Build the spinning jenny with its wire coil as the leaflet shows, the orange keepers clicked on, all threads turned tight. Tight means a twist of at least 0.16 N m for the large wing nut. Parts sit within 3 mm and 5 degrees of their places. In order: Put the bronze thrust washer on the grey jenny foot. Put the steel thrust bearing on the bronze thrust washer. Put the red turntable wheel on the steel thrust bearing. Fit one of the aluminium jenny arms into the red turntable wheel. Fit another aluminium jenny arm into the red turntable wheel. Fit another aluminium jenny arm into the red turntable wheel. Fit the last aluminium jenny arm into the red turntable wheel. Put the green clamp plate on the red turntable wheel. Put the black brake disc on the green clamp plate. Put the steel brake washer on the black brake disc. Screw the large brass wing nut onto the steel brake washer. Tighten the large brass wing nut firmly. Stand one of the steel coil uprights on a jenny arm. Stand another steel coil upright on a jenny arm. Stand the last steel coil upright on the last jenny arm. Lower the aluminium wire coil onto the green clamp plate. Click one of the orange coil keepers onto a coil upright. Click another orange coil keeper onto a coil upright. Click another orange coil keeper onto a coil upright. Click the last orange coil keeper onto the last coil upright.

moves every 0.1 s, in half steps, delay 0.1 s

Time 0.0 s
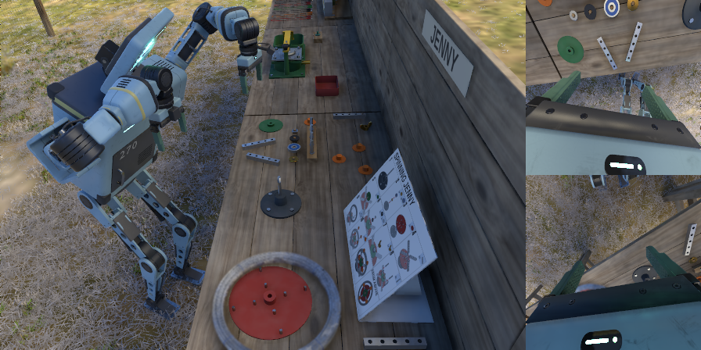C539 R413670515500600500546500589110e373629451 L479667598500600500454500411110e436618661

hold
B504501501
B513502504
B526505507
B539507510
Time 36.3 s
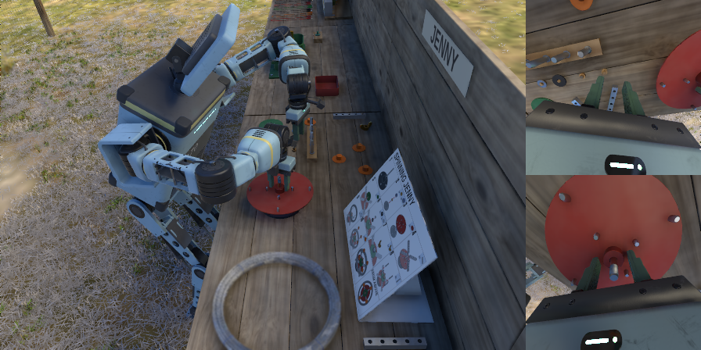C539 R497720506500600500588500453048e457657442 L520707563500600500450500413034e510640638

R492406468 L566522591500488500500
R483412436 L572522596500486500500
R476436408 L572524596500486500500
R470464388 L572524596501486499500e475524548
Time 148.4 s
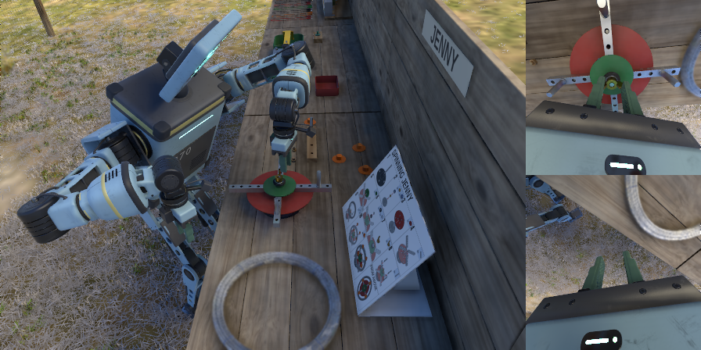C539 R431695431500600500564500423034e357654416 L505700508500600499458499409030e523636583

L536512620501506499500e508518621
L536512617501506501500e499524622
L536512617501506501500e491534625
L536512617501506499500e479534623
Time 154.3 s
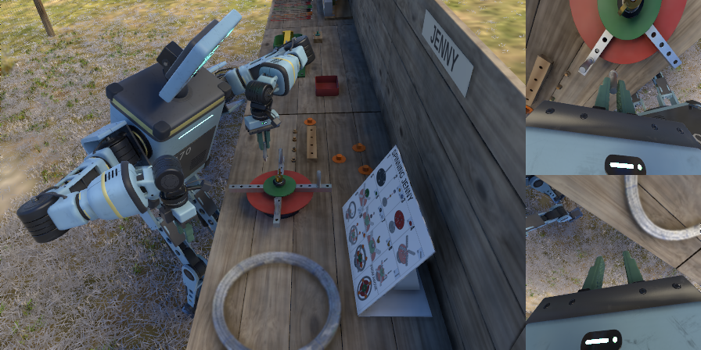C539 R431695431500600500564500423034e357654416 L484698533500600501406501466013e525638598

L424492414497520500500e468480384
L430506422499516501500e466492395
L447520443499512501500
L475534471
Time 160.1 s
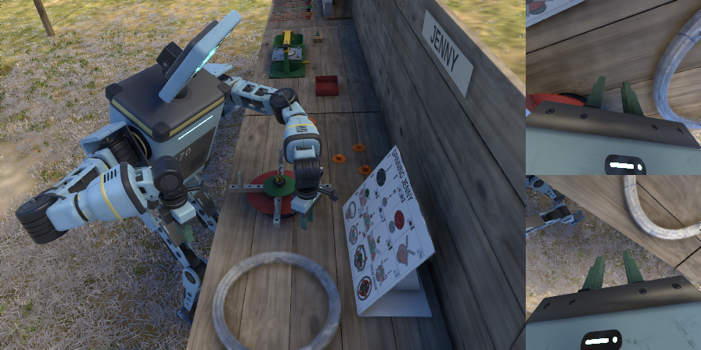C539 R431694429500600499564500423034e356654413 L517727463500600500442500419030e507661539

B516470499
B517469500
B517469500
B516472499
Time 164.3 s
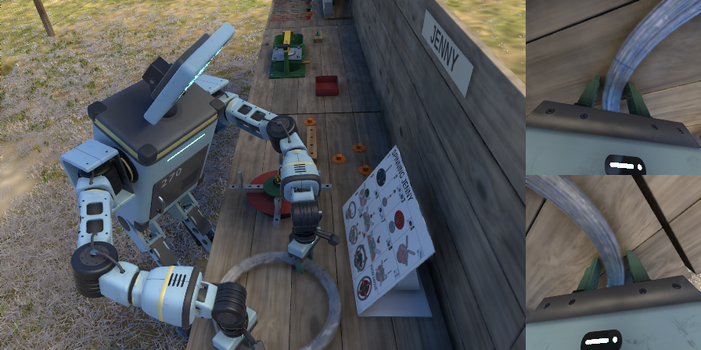C539 R466739369500600500442500419046e392669386 L512741435500600500441500419046e504669511

R500500500500500500460 L500498500501500499460
R500500500500500500460 L500500500500500500463
hold
hold
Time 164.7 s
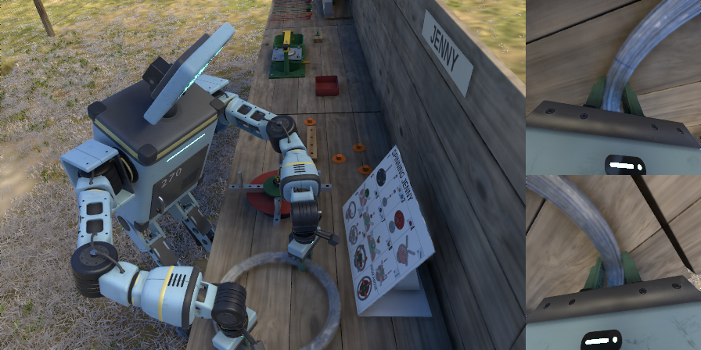C539 R465739369500600500442500419030e392669386 L512741435500600500441501419030e503669510

hold
R500488503 L500490500
R500470503e499478499 L500472500e502476504
R502438504 L500438503
R503406511 L499406510
R501390523 L499390521
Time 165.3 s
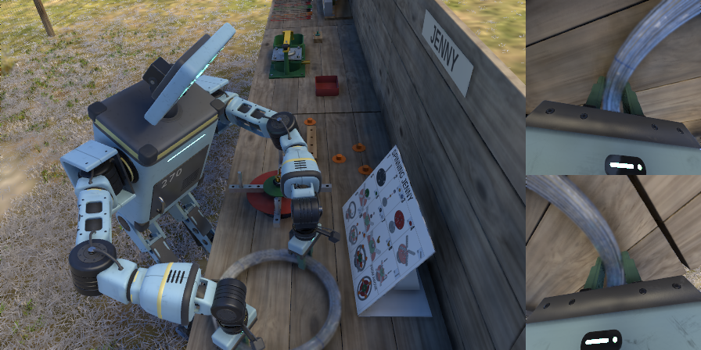C539 R466734370500600500442500419030e391665386 L512735436500600501441500419030e504665511

R504390534 L500390533e523434540
R505400548 L502400548e528434553
R505410565 L503410562e532438565
R506422579e500474503 L506420576e534446578
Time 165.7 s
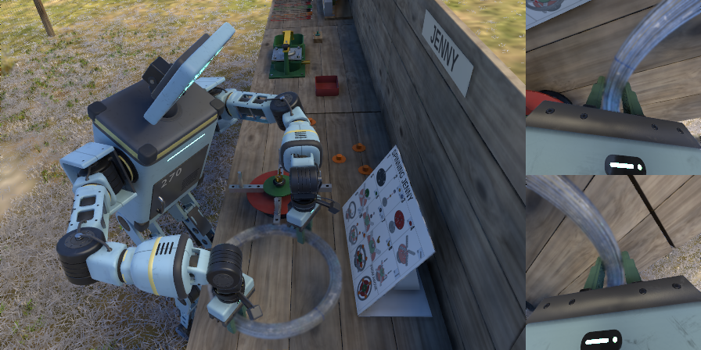C539 R466712376500600500442500419030e390656386 L513714443500600500442501419030e509651520

R509434590e507468510 L505432589e535456586
R508452597500500500500e515466511 L504450596e532466595
R508458603e519470512 L507458602e530474601
R509470606e525476515 L504468605e524480601
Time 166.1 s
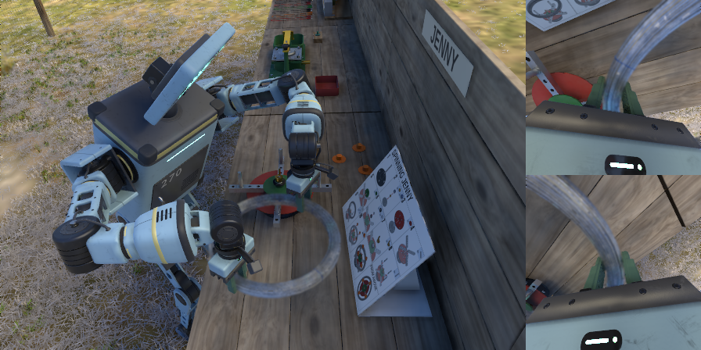C539 R468698395500600500442500419030e391649388 L515700461501600500442501419030e517642539

R510478607e530478517 L506476606e518486604
R510478607e536478520 L506478606e513492604
R510478607e541476524 L506478606e507498604
R510480607e545474528 L504478607e500502606
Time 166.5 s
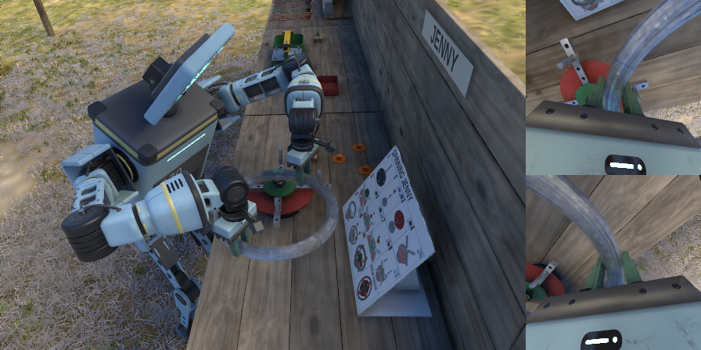C539 R470693418499600500441500419030e398644392 L517695484501600500442500419030e521639562

R509480609e547474532 L504478607e494506606
R510478607e550474538 L506478606e489512604
R510478607e553474543 L506478606e483516601
R510480607e554474547 L506480606e476522603
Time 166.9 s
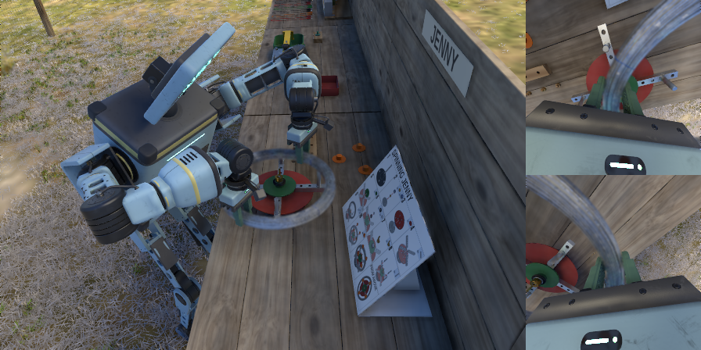C539 R471690441499600500441499419030e408639398 L519691507501600500442500419030e520640585

R510478607e553474552 L506480606e470526600
R508494603e553482554 L504494602e470536592
R508518595e552494550 L504518593500500500500e467546586
R507536569e541508535 L503536568e473542562
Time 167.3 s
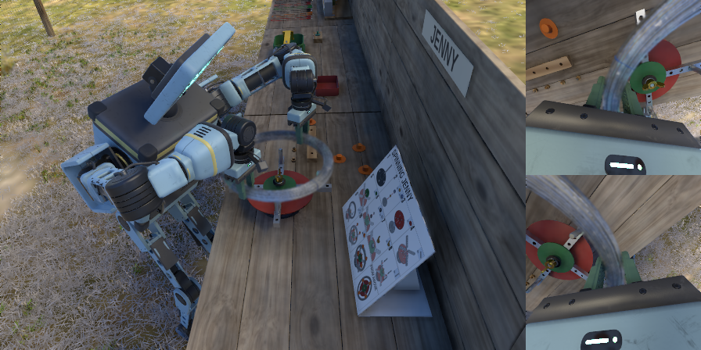C539 R473687464499600499441499419030e420634409 L520689530500600500442500419030e514646607

R504542537e525514517 L501542534e486530533
R502532510e512512505 L498532509e496516510
Re503506500 Le500504503
R500498500501500499500
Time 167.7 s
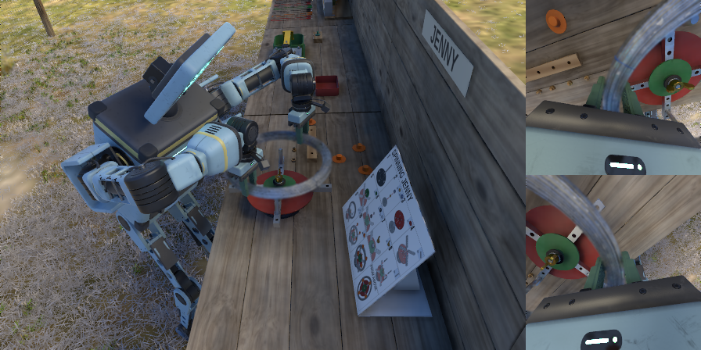C539 R474696474499600499441499419030e426636414 L521697540501600500442500419030e510654616

hold
L499498499
R503504500 L499506499
R500518500 L497520497
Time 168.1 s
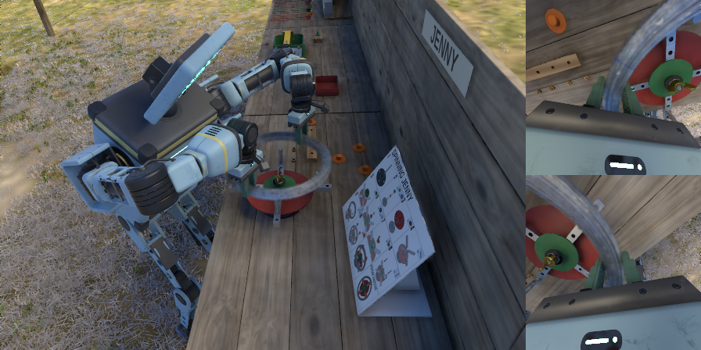C539 R474696474499600500441499419030e426637414 L521698540501600500442500419030e510654616

R499532501 L496534499
R500540500 L496542499
R501544501 L497546497
R501544501 L497546497
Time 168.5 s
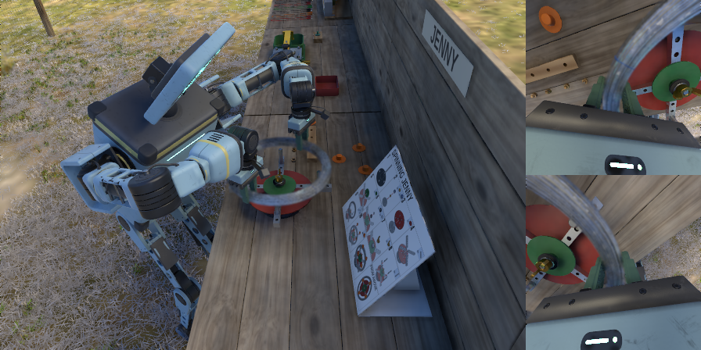C539 R474703474499600500441499419030e427640413 L521705540501600500442500419030e510656617

R501544501 L499546499
R501542501 L497544497
R500536503 L497538497
R500524500e504510501 L497528497
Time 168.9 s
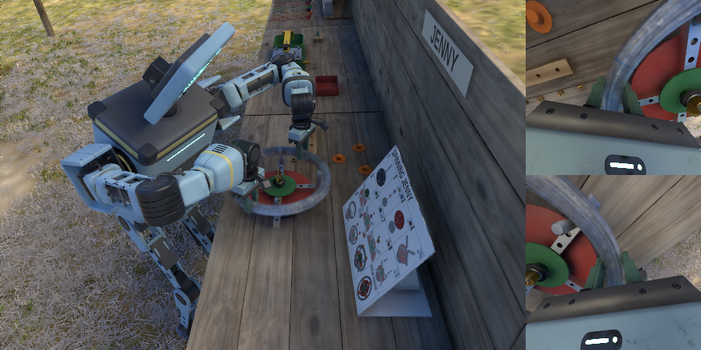C539 R474714474499600500441499419030e429646413 L521716540501600500442500419030e510659617

R501512501e503502503 L496514499e500498497
R501502501e500500500
Re500500500
L499500499
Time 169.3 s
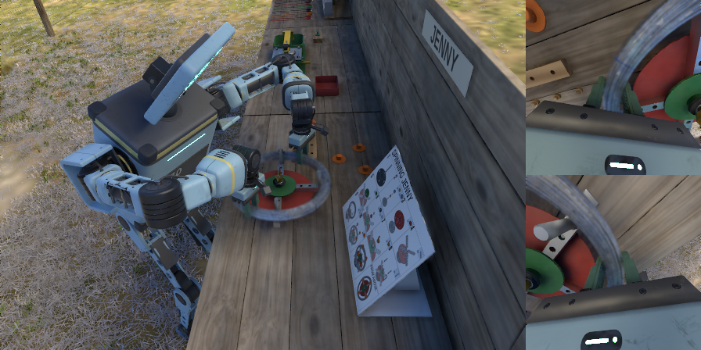C539 R474718474499600500441499419030e430647413 L521720540500600500441500419030e510660617

hold
R503494500 L498498496
R503490497 L500494494
hold
R503498500 L498500496
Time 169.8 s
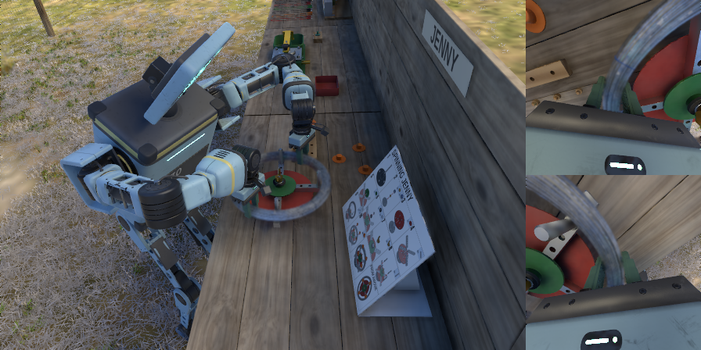C539 R474718474499600500441499419030e430647413 L521719540500600500441500419030e511660617

R503504500 L497504497
hold
hold
R503502500499498499516 L497506497500500500516
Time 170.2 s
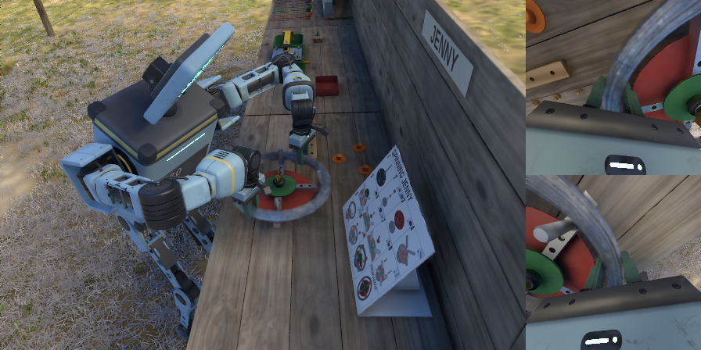C539 R474718474499600500441500419030e430648413 L521720540500600500441500419030e511660616

hold
R501502499
R500502497500500500500
R499498499 L501498501
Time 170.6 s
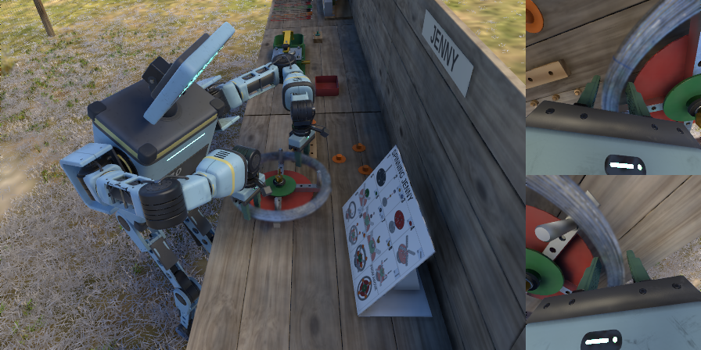C539 R474719474500600499442499419046e430648413 L521720539500600500441500419046e511660616

R499482499 L501478501
R498460496500502500500 L509454502
R492440479 L536440506
R484434458 L567442510
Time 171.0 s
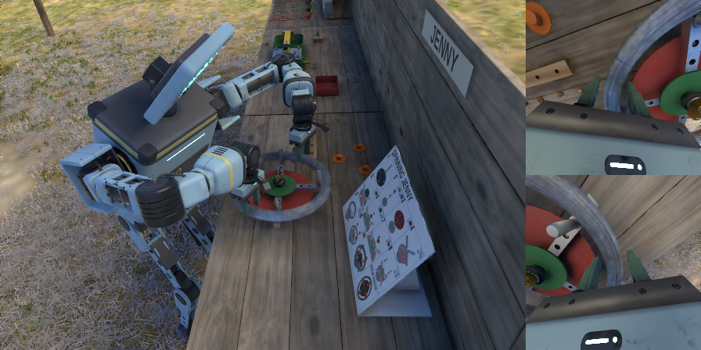C539 R474713473500600500441500419046e429646413 L522714540500600500441500419046e511659616

R471450425 L594478510
R462474397e418490435 L611520513e511494480
R457486387e408500434 L618544514
R456484386e407508441 L619546515
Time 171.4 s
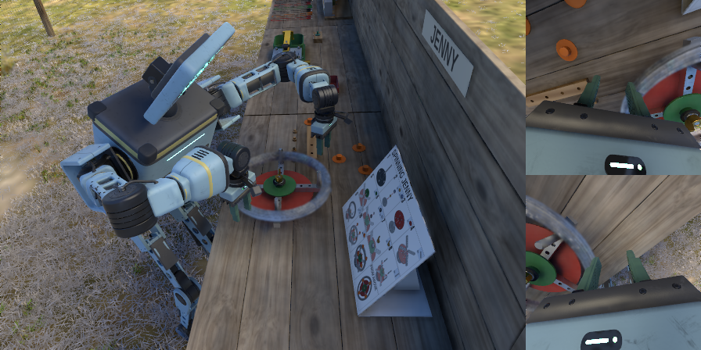C539 R467703455500600500441500419046e415641402 L544712542500600500441500419046e512657614

R456484386e403508449 L618548516
R456486386 L619550515
R456486386 L612554514
R459486386 L600558513
